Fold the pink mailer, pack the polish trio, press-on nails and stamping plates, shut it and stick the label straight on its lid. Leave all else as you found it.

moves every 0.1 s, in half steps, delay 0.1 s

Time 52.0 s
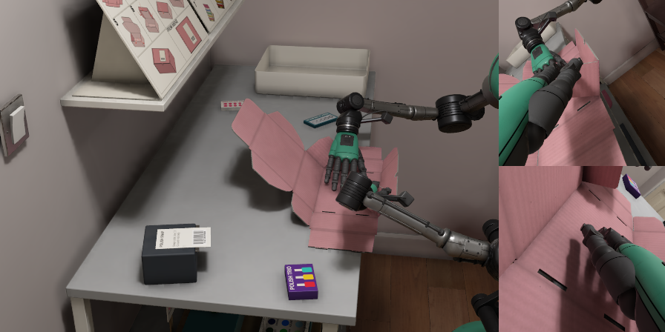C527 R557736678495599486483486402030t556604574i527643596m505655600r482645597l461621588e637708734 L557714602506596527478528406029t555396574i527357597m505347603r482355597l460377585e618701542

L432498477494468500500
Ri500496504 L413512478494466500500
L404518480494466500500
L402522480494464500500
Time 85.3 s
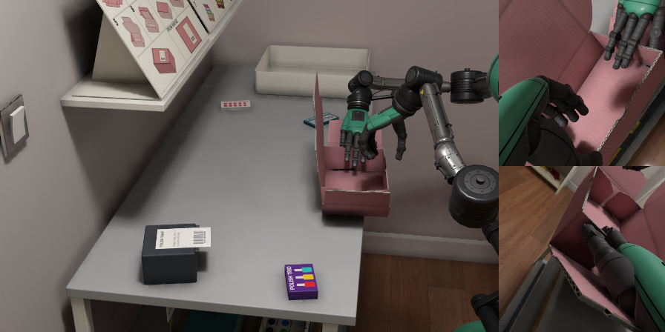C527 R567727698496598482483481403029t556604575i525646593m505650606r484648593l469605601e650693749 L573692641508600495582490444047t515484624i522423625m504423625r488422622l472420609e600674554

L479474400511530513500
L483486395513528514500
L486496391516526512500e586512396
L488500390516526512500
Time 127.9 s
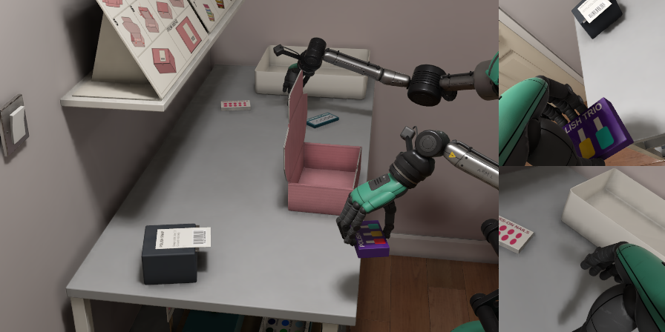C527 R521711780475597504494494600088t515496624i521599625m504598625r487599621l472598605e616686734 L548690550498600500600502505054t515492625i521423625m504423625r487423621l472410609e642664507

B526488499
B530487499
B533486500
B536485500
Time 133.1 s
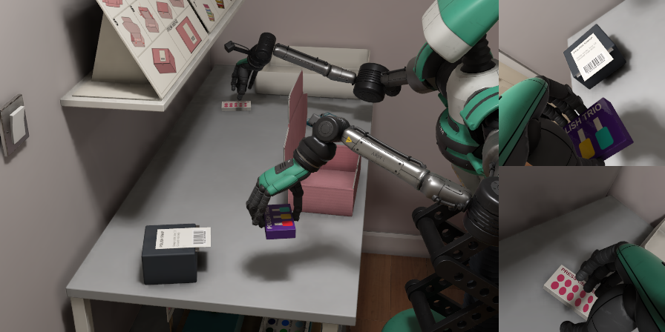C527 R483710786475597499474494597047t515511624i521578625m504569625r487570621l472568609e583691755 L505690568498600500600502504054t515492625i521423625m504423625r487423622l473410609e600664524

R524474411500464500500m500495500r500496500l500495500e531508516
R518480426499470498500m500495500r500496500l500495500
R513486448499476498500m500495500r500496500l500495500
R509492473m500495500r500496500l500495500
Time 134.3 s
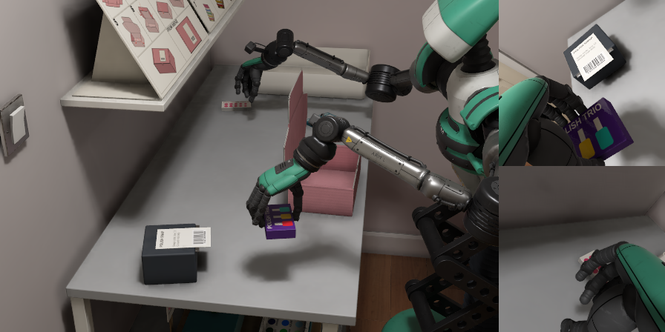C527 R488704765477597492446495584034t515516624i521577625m504553625r487560621l472557609e591693759 L505690568498600500600502504054t515492625i521423625m504423625r487423622l472410609e600664524

Rt500506500i500496500r500495500l500495500
Rt500507500i500496500r500495500l500497500
Rt500506500i500496500
Rt500505500i500496500l500499500
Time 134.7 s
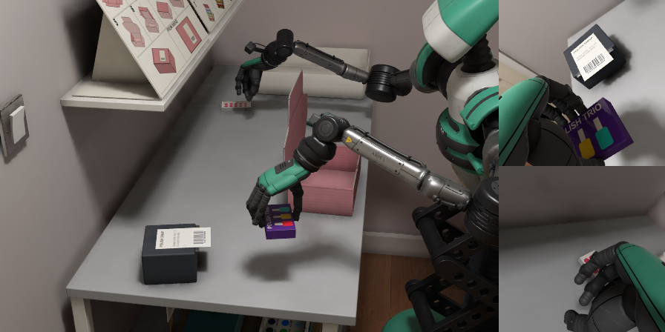C527 R488704764477597492446495584021t515525624i521572625m504551625r487554621l472554609e591693759 L505690568498600500600502504054t515492625i521423625m504423625r487423622l472410609e600664524

Rt500505500i500496500
Rt500505500i500496500
Rt500505500i500496500
Rt500505500i500496500 Lt499484498i501507499
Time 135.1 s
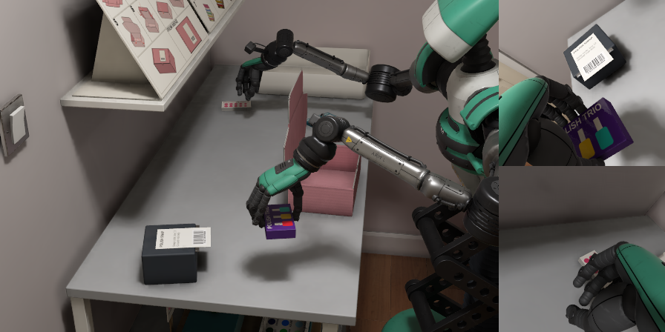C527 R488704764477597492446495584013t515531624i521567625m504551625r487551621l472553609e591693759 L505690568498600500600502504054t515492625i521423625m504423625r487423622l472410609e600664524

Rt500505500i500496500
Rt499505500i500496500
Rt499505500i500496500
Rt500504500i500496500
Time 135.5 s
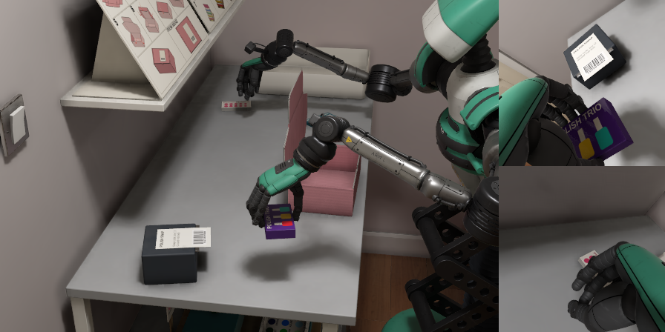C527 R488704764477597492446495584004t515537624i521562625m504551625r487551621l472553609e591693759 L505690568498600500600502504054t515492624i522423625m504423625r487423622l472410609e600664524

R499500506500502500500t500493500i500501500m500511500r500511500l500508500
R496504517500508500500t500487500i500507500m500515500r500517501l500513500
R492510531500516500500t500482500i500513500m500519500r500520500l500518500
R488514547500522500500t500481500i500517500m500517500r500519500l500519500
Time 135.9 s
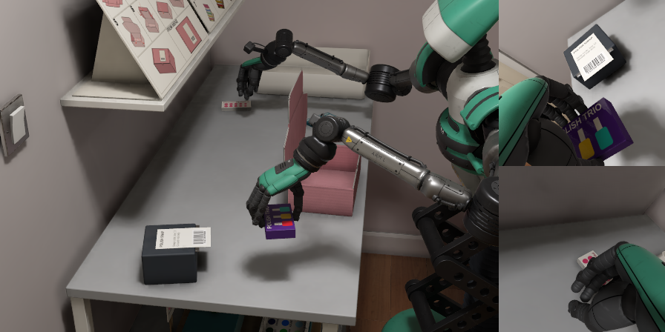C527 R488704766477597492448495586011t515534624i521562625m504559625r487560622l472560609e590693759 L505690568498600500600502504054t515492624i522423625m504423625r487423622l472410609e600664524

R486518558500528500500t500481500i500518500m500516500r501512500l499519500
R484518564500532500500t500481500i500518500m500517500r500517500l500516500
R484518564500532500500t500481500i500518500m500520500r500517500l501518497
R485518562500530500500t500484500i500515500m500518500r500518499l501515496
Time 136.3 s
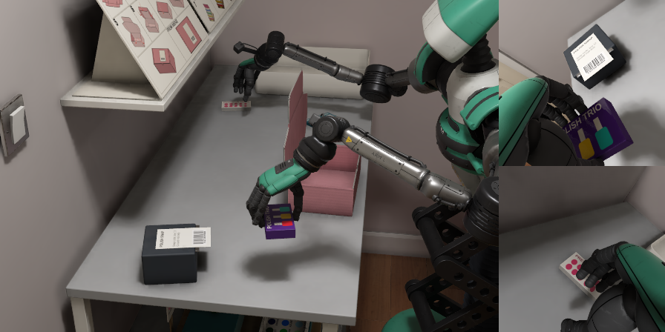C527 R485708778476597497466495594056t515511625i521583625m504580625r488581622l471584610e586692757 L505690568498600500600502504054t515492624i522423625m504423625r487423622l472410609e600664524

R487518563500530500500
R485518562500532500500r500506500
R486516556500528500500
R489512543502520499500
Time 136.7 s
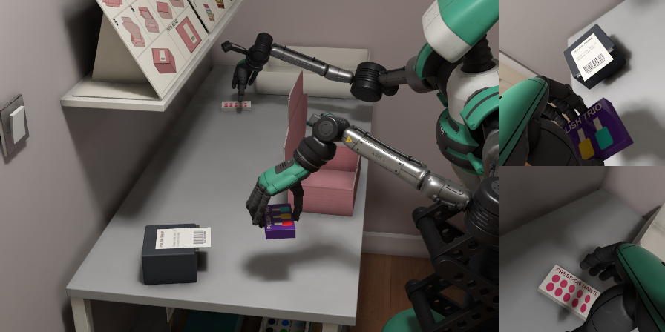C527 R482712792477597502488496599088t515495624i521598625m504598625r487598621l472597606e578689752 L505690568498600500600502504054t515492624i522423625m504423625r487423622l472410609e600664524

R493508527502514500500
hold
R500500502
hold
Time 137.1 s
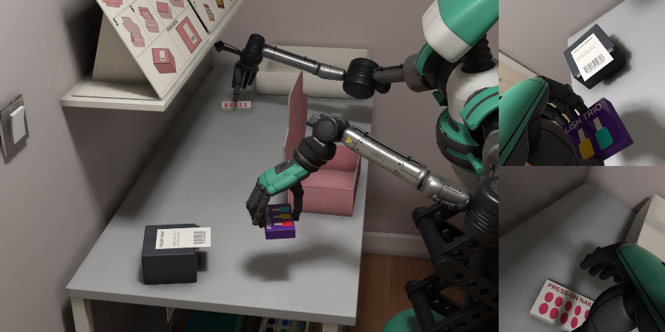C527 R480714798477597505499495600088t515495624i521598625m504598625r487599622l472597606e573685749 L505690568498600500600502504054t515492624i522423625m504423625r487423622l472410609e600664524

hold
Lt501484499i499508499
R502500500t500502500i500498500m500498500r500498500l500498501
R500512500t500505500i500495500m500495500r500496500l500495502
R500528500500498500500r500496500
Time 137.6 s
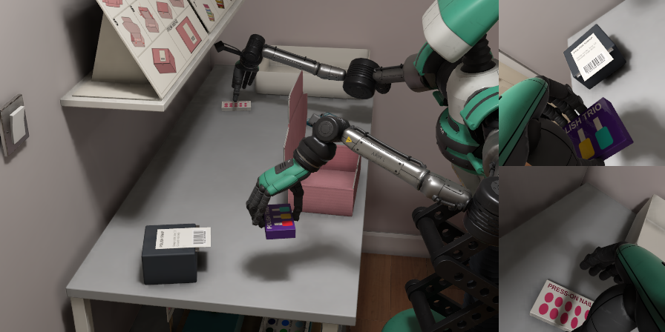C527 R480714799477597505499495600086t515496625i521597625m504597625r487598622l472596606e573686750 L505690568498600500600502504054t515492624i521423625m504423625r487423622l472410609e600664524

R499540498500496500500t500504500i500496500m500495500r500496500
R499544498500496500500t500504500i500495500m500495500r500495500l500495501
R500536500t500504500m500495500l500492501
R500522500t500504500i500495500m500495500r500495500l500492501
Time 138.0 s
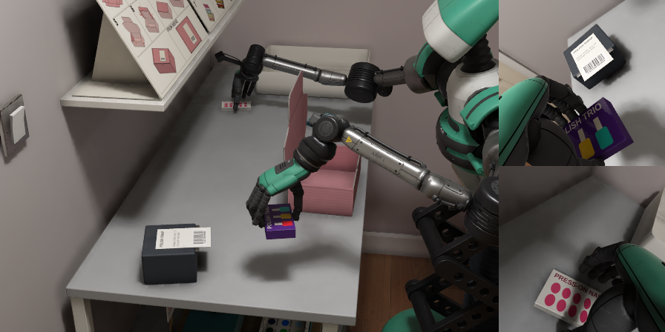C527 R480723798477597504497495600074t515502625i521590625m504590625r487592622l472589609e574688749 L505690568498600500600502504054t515492624i521423625m504423625r487423622l472410609e600664524

R500510500t500504500i500495500m500495500r500495500l500494500
Rt500504500i500495500m500495500r500495500l500495500
R502500500t500504500i500495500m500495500r500495500l500495500
Rt500504500i500495500m500495500r500495500l500494500
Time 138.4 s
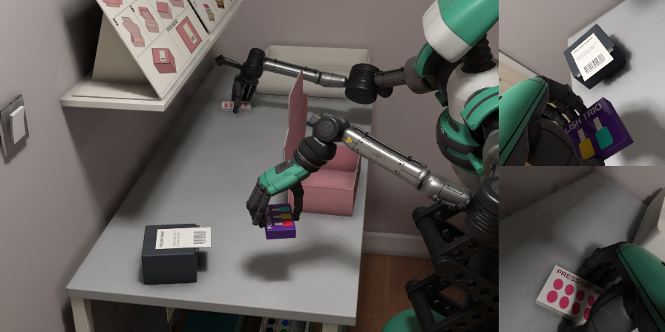C527 R480725798477597504497495600064t515506625i521585625m504584625r487587622l472581609e574689749 L505690568498600500600502504054t515492624i521423625m504423625r487423622l472410609e600664524

Rt500504500i500495500m500495500r500495500l500495500
Rt500505500i500495500m500495500r500495500l500495500
Rt500505500i500495500m500495500r500495500l500495500 Lt499484499
Rt500505500i500495500m500495500r500495500l500495500
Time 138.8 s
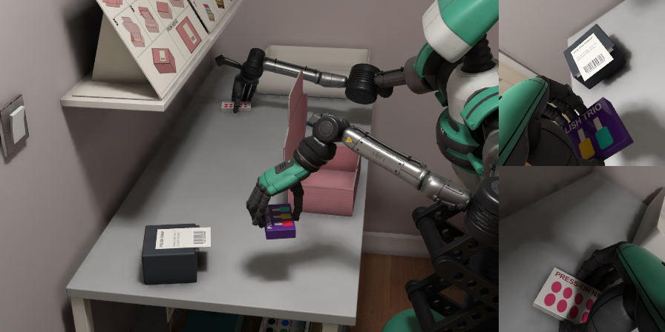C527 R480725798477597504497495600054t515510625i521579625m504578626r487580622l472574609e575689749 L505690568498600500600502504054t515492624i521423625m504423625r487423622l472410609e600664524

Rt500505500i500495500m500495500r500495500l500495500
R500494500t499500500i500500499m500494500r500495500l500499500
R500488500t500506499i500498499m500499499r500494500l500502500
R500472500t500512499i500495499m500499499
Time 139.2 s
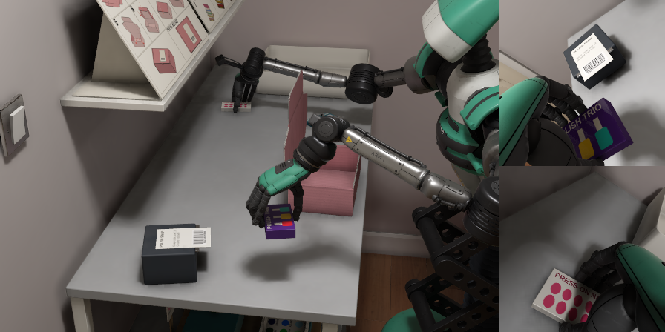C527 R480724798477597504497495600050t515509625i521576625m504574626r488574622l472570609e575689749 L505690568498600500600502504054t515492624i521423625m504423625r487423622l472410609e600664524

R502460499t501518498i500493499m500498498
R506452485500494500500m500497499l500499500e509492515
R510454467500486500500t500516498i500491499m500495499r500497499e521502522
R515462446500478500500
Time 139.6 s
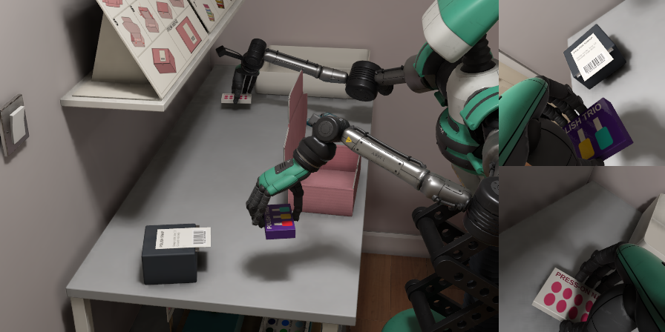C527 R481716796477597504494495600048t516512624i521576625m504575625r487573622l472572609e575688750 L505690568498600500600502504054t515492624i521423625m504423625r487423622l472410609e600664524

R519468431500472500500
R522472421500468500500l500499500
R523472417500466498500
R522474419499466498500
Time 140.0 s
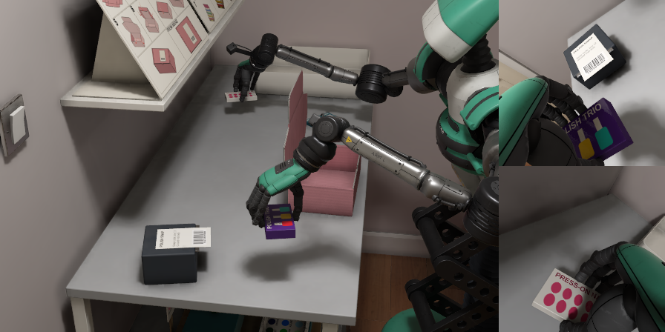C527 R485709781476597499473494596048t516512624i521575625m504574625r487573622l472571609e583692755 L505690568498600500600502504054t515492624i521423625m504423625r487423622l472410609e600664524

R521474423498466500500
R518478436498472500500e521500514
R513484454500480500500
R506492477500490500500
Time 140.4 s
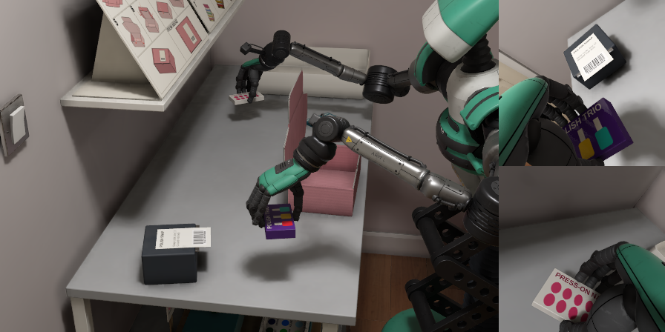C527 R489704765478597494453494588048t516512624i521575625m504574625r487573622l472571609e589693758 L505690568498600500600502504054t515492624i521423625m504423625r487423622l472410609e600664524

R502498492
hold
R500500500498500500500t499516498i499491499
hold
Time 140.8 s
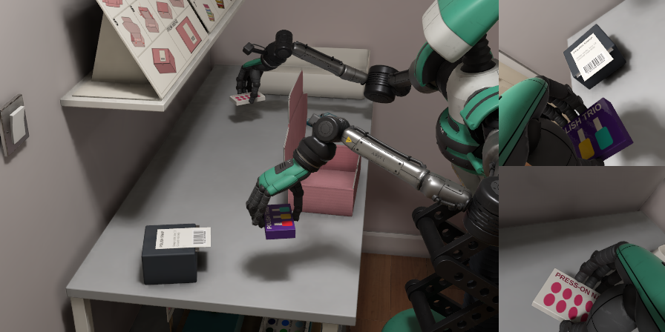C527 R489704764478597493451495587048t516512624i521575625m504574625r487573622l472571609e590693758 L505690568498600500600502504054t515492624i521423625m504423625r487423622l472410609e600664524

B494503496
B483508490
B471514482
B460520476
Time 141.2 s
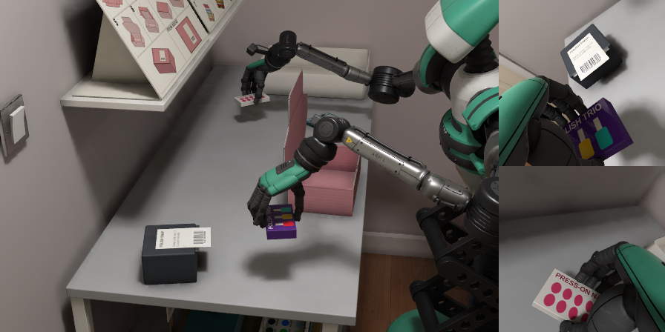C527 R495705765479597493452496588048t516512624i521575625m504574625r487573622l472571609e594693758 L507691569499600500600501502054t515492624i521423625m504423625r487423622l472410609e602664523

B452525470
B448527467
B448527467
B450526468
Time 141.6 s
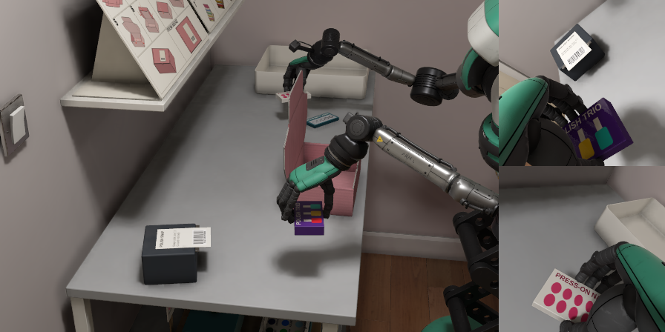C527 R528704767477597495461495592048t516512624i521575625m504574625r487573622l472571609e623693752 L523690571498600500600502493054t515492624i521423625m504423625r487423622l472410609e611664518

B454523471
B462519476
Rt498516498 B473514483
B486508491
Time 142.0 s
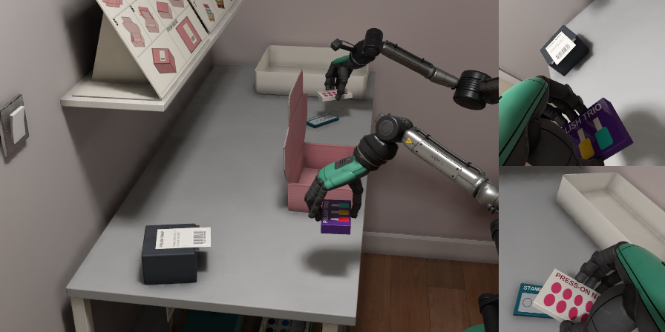C527 R557703766476597497468495595048t516512624i521575625m504574625r487573622l472571609e652693743 L536690571498600500599502485054t515492624i521423625m504423625r487423622l472410609e620664511

R493506502500500498500
hold
hold
hold
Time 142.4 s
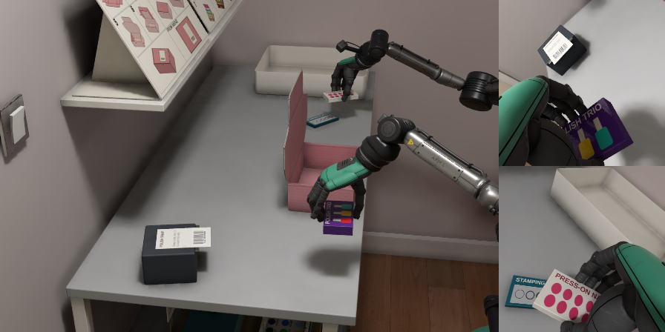C527 R559704767477597498469495595048t515512624i521575625m504574625r487573622l472571609e657693741 L536691572499600500599501484054t515492624i521423625m504423625r487423622l472410609e621664509

hold
hold
hold
hold
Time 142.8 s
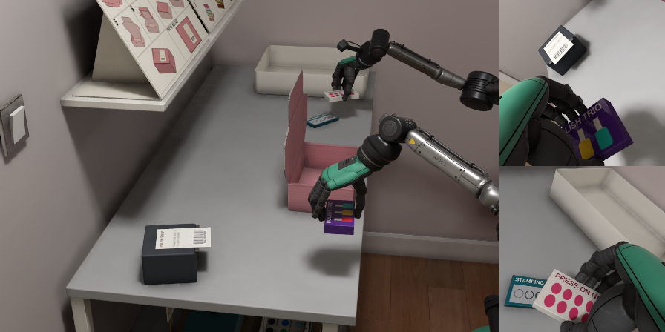C527 R560704766477597498469495595048t515512624i521575625m504574625r487573622l472571609e657693741 L537690571498600500599502484054t515492624i521423625m504423625r487423622l472410609e621664510

hold
hold
R502494484500492500500 L501500521
R502492466500484500500 L503502548t500484499r501503499
R501488447500474500500 L504504577500502500500
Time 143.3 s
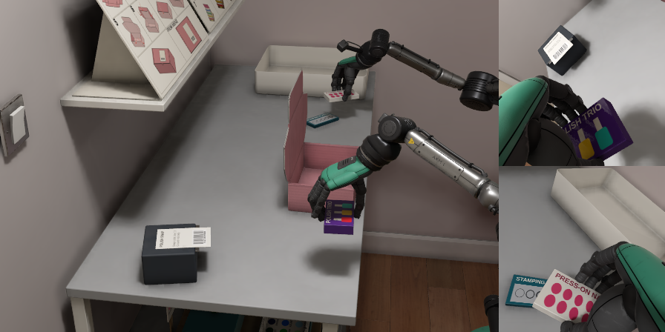C527 R560704765477597497467495594048t515512624i521575625m504574625r487573622l472571609e657693741 L537690573498600500599502484054t515492624i521423625m504423625r487423622l472410609e620664510

R502484435500466500500 L503504597
R502482426500464500500t500516498r501497499l499500500 L504504608500502500500
R502482424500464500500 L504504608e440506561
R502482424500462500500 L505504606500502502500
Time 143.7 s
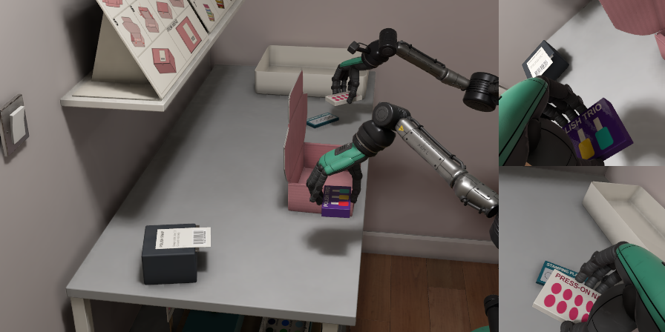C527 R560701752478597493447495584048t515512624i521575625m504574625r487573622l472571609e660694742 L537691592499600500599501483054t515492624i521423625m504423625r488423621l473410609e609667520

R502482424500462498500 L505504606
R502482424500462498500 L504506608500502500500
R502482426500462500500 L502506608
R502482426500464500500 L504506608502502500500e461498583
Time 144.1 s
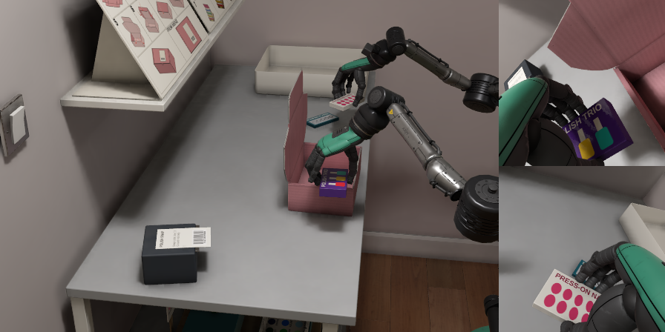C527 R560697735482598488425495566048t515512624i521575625m504574625r488573621l471571609e659695741 L538693616499600500598501482054t515492624i521423625m504423625r488423621l473410609e597668535

R502482424500464500500 L505504606501504502500e467494583
R502482424498462500500t501516498m500496499r500498500l501500500 L505504606e472494588
R500484426498464500500 L505506606500502500500e477496591
R501482430500466500500 L503508604e486496591
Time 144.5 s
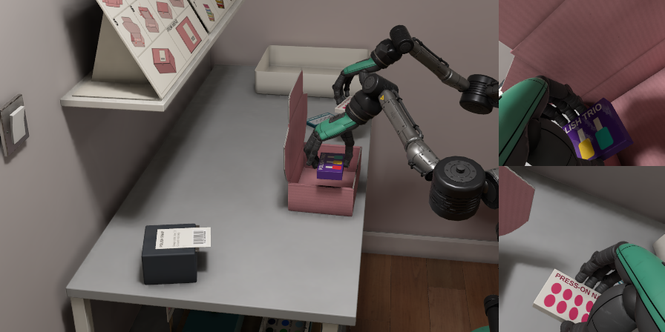C527 R561693716487597482409495540048t515512624i521575625m504575625r488574622l472571609e655696739 L539694642498600500598502480054t515492624i521423625m504423625r488423621l473410609e588667560

R501484438500470500500 L504516594e494502583
R502488459500480500500 L504534567501502502500e499510555
R501494480498490500500 L503558538
R500500490498496500500 L501576515
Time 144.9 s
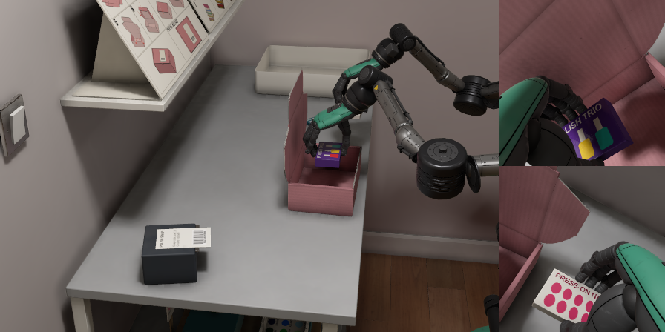C527 R561690706490598481403495523048t515512624i521575625m504575625r488574622l472571609e651695738 L540698659498600500598502479054t515492624i521423625m504423625r488423621l473410609e587668572

L499582504
L500574498
L500558498
L500538498
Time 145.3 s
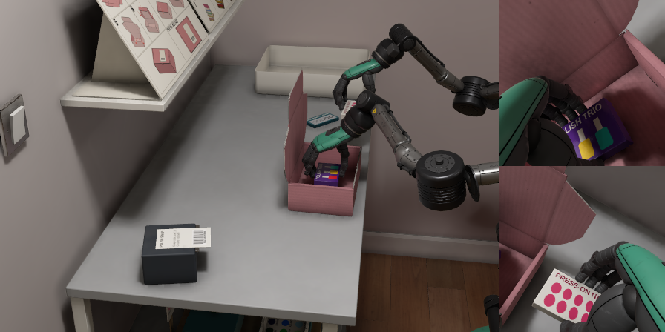C527 R561690704491597480402495521048t515512624i521575625m504575625r488574622l472571609e651696738 L540715661498600500598502478054t515492624i521423625m504423625r488423621l473410609e589676573

L500520500
Lt501484499r500502500
L502500500
hold
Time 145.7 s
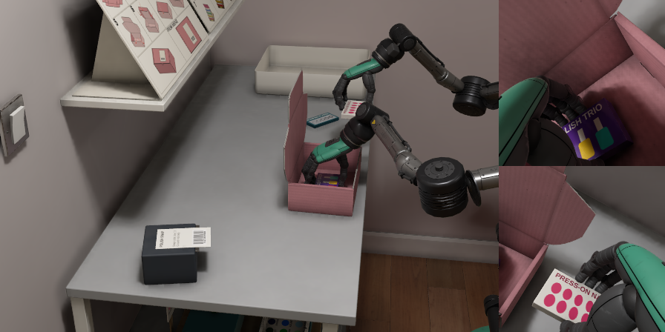C527 R561690704491597480402495522048t515512624i521575625m504575625r488574622l472571609e651696738 L540721660498600500598502478054t515492624i521423625m504423625r488423621l473410609e589678572

R500498500
hold
Lt500488499i500506499m500504499
Lt500496500i500502500m500501500r500501500
Lt500501500i500499500m500499500r500499500
Lt500501500i500498500m500498500r500498500l500499499
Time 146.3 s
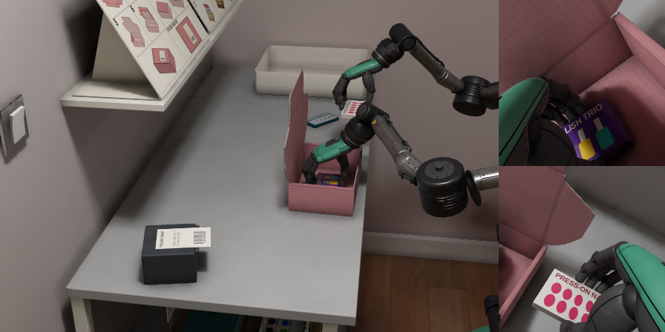C527 R561690704491597480402495522048t515512624i521575625m504575625r488574622l472571609e651696738 L540721661498600500598502478055t515493624i521423625m504423625r488423621l473410609e589678572

Lt500501500i500498500m500498500r500497500l500498499
Lt500502500i500498500m500497500r500497500l500496499
Lt500505500i500493500m500493500r500493500l499493497
Lt500509500i500487500m500487500r500486500l500492497
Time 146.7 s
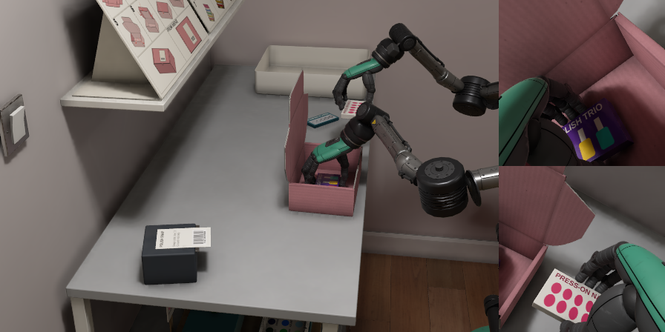C527 R561690704491597480402495522048t515512624i521575625m504575625r488574622l472571609e651696738 L540721660498600500598502478060t515495624i521420625m504420625r488420621l473409608e589678572

Lt500512500i500484500m500483500r500484500l500489495
Lt500508500i500488500r500487500l500492496
Lt500502500l499496498
Ll499500500
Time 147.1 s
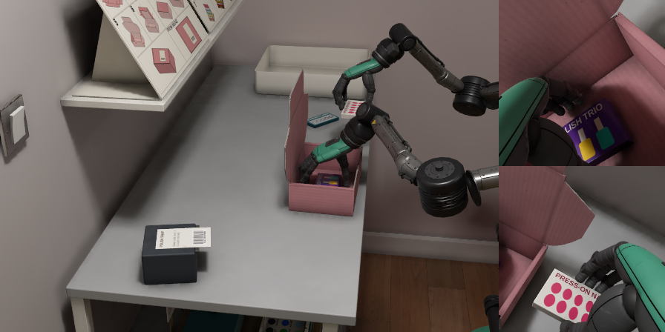C527 R561690704491597480402495522048t515512624i521575625m504575625r488574622l472571609e651696738 L540721660498600500598502478089t515507624i521403626m504403625r488403622l473398604e589678572

Ll500501501
Ll500502501
Ll500503501
L500498500
L500492500
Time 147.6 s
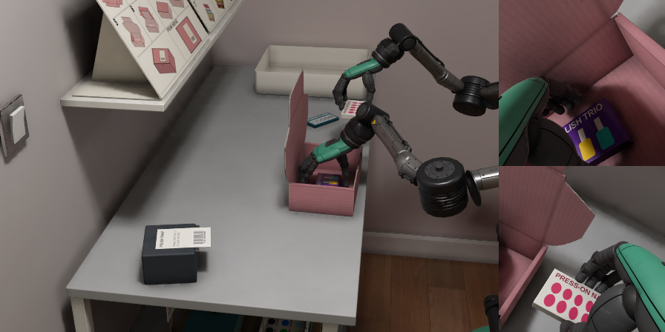C527 R561690704491597480402495522048t515512624i521575625m504575625r488574622l472571609e651696738 L540721660498600500598502478088t515505624i521402625m504402625r487401622l472402605e589678572

L500472500e496482499
L502452499e494472500
L500430498e493466502
L500418498e493464502
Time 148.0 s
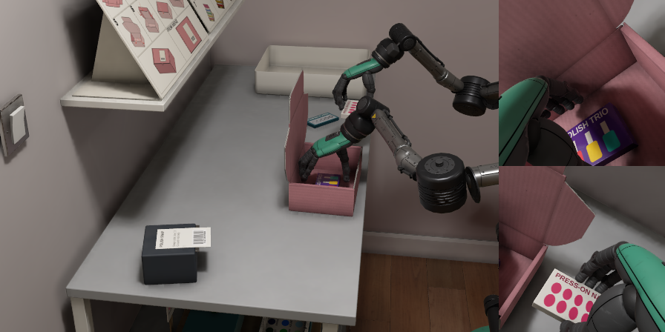C527 R561690704491597480402495522048t515512624i521575625m504575625r488574622l472571609e651695738 L540715660498600500598502479088t515505624i521402625m504402625r487401622l473405607e589675572

L501422496500506500500
L502436490500512498500
L503458478500522498500
L504476468500530500500
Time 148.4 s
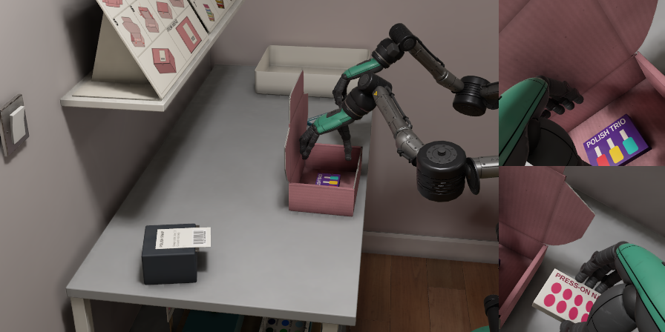C527 R561690705491597480402495522048t515512624i521575625m504575625r488574622l472571609e651696738 L540699659498600501597502474088t515505624i521402625m504402625r487401622l473405607e588669571

Rt499516498i500491498m501497500l500499500 L505488464500534500500
L507490465500536500500
L507492465500538500500
R500500498 L507490465500538500500
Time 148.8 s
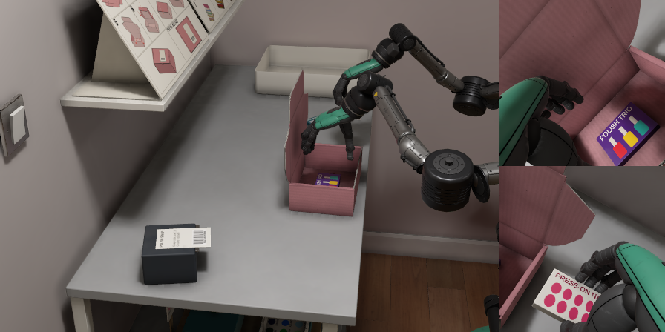C527 R561690704491597480402495522048t515512624i521575625m504575626r488574622l472571609e651696738 L541696652498600501587502451088t515505624i521402625m504402625r488401622l473405607e588669561

R497502489 L505490464499536498500
R490504475 L505490464499536498500e510496459
R478510447 L507492465500536500500
R466516421t501516498m500496499 L505490464500536500500
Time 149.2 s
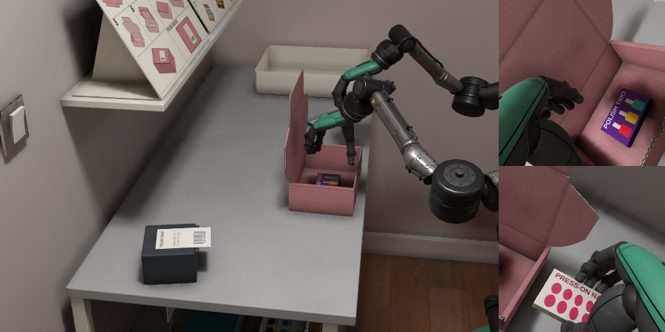C527 R560690702491597480402495522048t515512624i521575625m505575626r488574622l473571609e649696737 L542694645499600500571501429088t515505624i521402625m504402625r488401622l473405607e590669551

R459518407 L505490464500538498500
R458520405 L505492464500538498500
R458520403 L507492465500536500500
R460520404 L507490465500536500500
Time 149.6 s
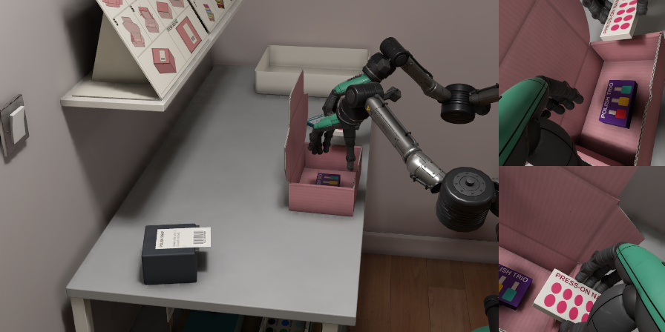C527 R552695683491598480402495522048t515512624i521575625m504575626r488574622l473570609e638698727 L543692637499600501548501412088t515505624i521402625m504402625r488401622l473405607e593670545

R460520406 L505490464498538500500
R462524410 L505490464498538500500
R471540433 L505492464500536500500
R481558458 L502494466500536498500
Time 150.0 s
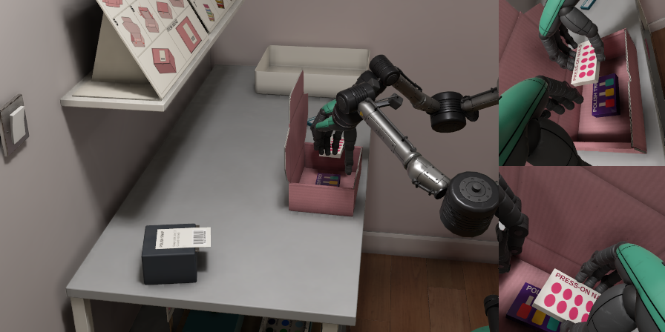C527 R543700663491598480402495521048t515512624i521575625m504575626r488574622l473570609e627699714 L545690629499600501522501403088t515505624i521402625m504402625r488401622l473405607e594671542

R492572482e519524499 L493504469499536498500
R499574498 L480516472498538500500
R499562504 L468530471498538500500
R500542502 L463536474500536500500
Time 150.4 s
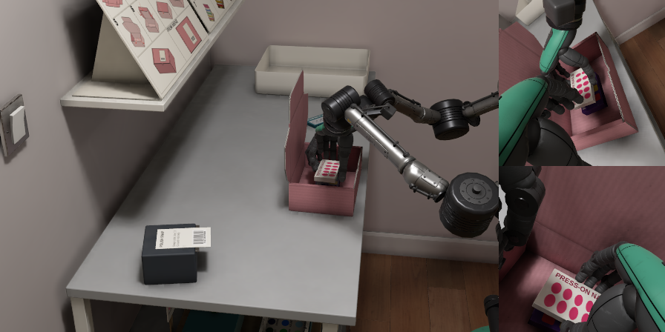C527 R540714658491598481402495521048t515512624i521575625m504575626r488574622l473570609e629703712 L543691622500600501495501400088t515505624i521402625m504402625r488401622l473405607e594671543

R500522500 L466532479500528500500
R502508500 L475522486500520502500
R502508500 L487510493
L497502497498504500500
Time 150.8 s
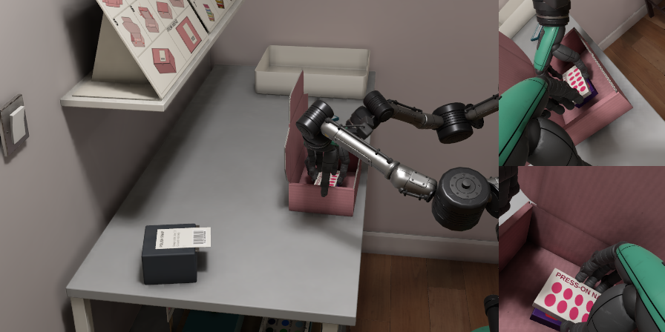C527 R540719658490598480402494521048t515512624i521575625m504575626r488574622l473570609e631705712 L536697618500600501474501404088t515505624i521402625m504402625r488401622l473405607e591672549

Rt501515499
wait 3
L498500500
hold
L498500501
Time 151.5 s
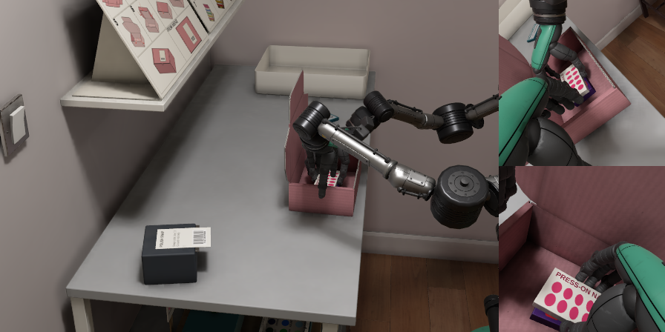C527 R540719658490598480402494521048t516512624i521575625m504575626r488574622l473570609e631705712 L535698617500600500472500404088t515505624i521402625m504402625r488401622l473405607e591672550

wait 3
Rt500508500i500495500m500498500r500499500
Rt500499500i500499500m500499500r500499500
Ri500501500m500501500r500501500l500501500
Rt500499500i500502500m500502500r500502500l500502500
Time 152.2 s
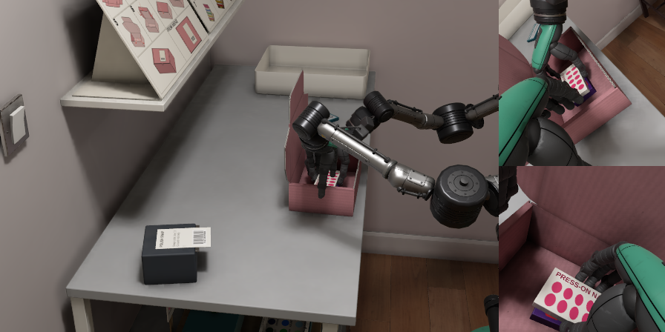C527 R540719658490598480402494521049t516511625i521576625m504575626r488574622l473571609e631705712 L535698617500600500472500404088t515505624i521402625m504402625r488401622l473405607e591672551

Rt500499500i500503500m500503500r500503500l500503500
Rt500498500i500503500m500504500r500504500l500503500
Rt500493500i500509500m500511500r500514500l500513500
Rt499488499i500514500m500515499r500516500l500521498
Rt499486499i500517500m500518499r500521499l500522496
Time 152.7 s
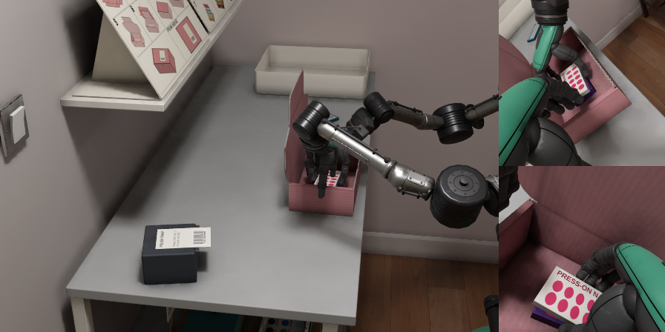C527 R540720658490598480402495521058t516507625i521581625m504581626r488579622l473577609e632706712 L535698617500600500472500404088t515505624i521402625m504402625r488401622l473405607e591672551

Rt500491500i500512500r500514500
Rt500497500r500508500
Ri500502500r500501500
hold
